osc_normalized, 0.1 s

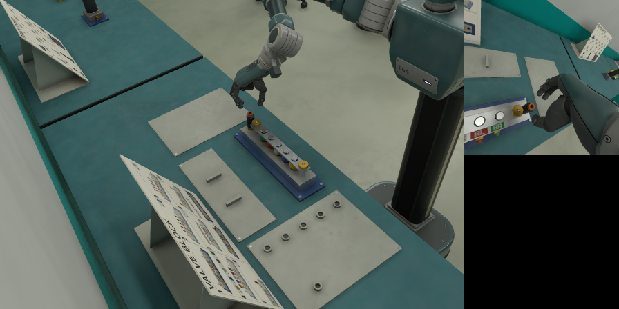R 449 -270 941, 0 0 -100, 76 -65 0, 40, tips 12 19 124, 24 75 126, 6 74 126, -10 40 62, -21 39 57. Base. Camera 957 577 1733, -31 -63 -71, -84 54 -11

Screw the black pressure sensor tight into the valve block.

[-0.030, 0.031, 0.089, 0.000, 0.000, 0.000, 0.17, 0.000, 0.000, 0.000, 0.000, 0.000, 0.000, 0.000, 0.000, 0.000, 0.001, 0.000, 0.009, -0.003, 0.000, 0.010, 0.000, 0.000, 0.000]
